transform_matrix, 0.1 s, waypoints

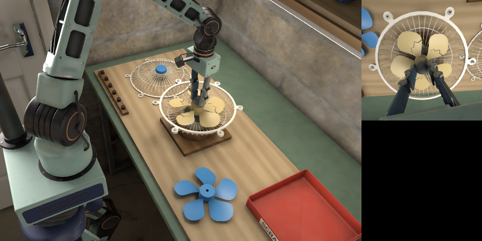R 496 99 177, 0 0 -100, -20 98 0, 31. Base. Camera 7 -619 913, 36 61 -70, 88 -47 5
matrix: -0.979 -0.203 0.003 0.496 -0.203 0.979 0.003 0.099 -0.004 0.003 -1.000 0.177; gripper: 0.031
base: 0.000 0.000 0.000

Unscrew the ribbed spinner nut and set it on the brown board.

matrix: -0.495 -0.869 0.000 0.496 -0.869 0.495 0.005 0.099 -0.004 0.003 -1.000 0.176; gripper: 0.000
base: 0.000 0.001 0.000
